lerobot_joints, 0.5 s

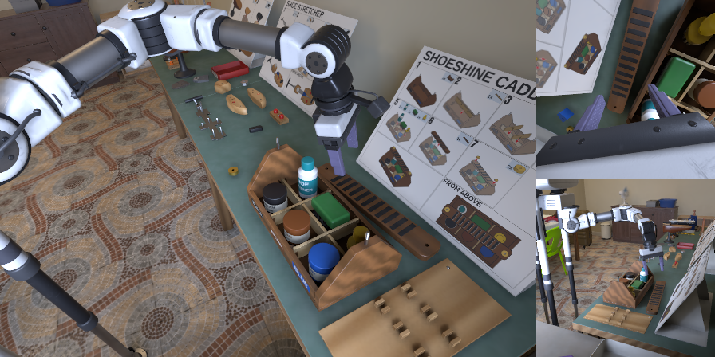R joints -27 99 94 96 90 75 -3, 779 -219 121, 20 -12 -97, -91 -40 -14, 76. Torso joints 591. Base. Camera 369 -539 514, 41 63 -66, 79 -61 -9
{"j1.pos": -26.9, "j2.pos": 98.9, "j3.pos": 94.2, "j4.pos": 96.5, "j5.pos": 90.0, "j6.pos": 74.5, "j7.pos": -3.2, "grip.pos": 69, "t1.pos": 591.5, "forward.pos": 0.0, "left.pos": 0.0, "turn_left.pos": 0.0}

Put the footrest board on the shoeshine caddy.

{"j1.pos": -19.2, "j2.pos": 97.0, "j3.pos": 95.7, "j4.pos": 83.2, "j5.pos": 84.3, "j6.pos": 81.1, "j7.pos": 22.5, "grip.pos": 69, "t1.pos": 591.5, "forward.pos": 0.1, "left.pos": 0.0, "turn_left.pos": 0.0}
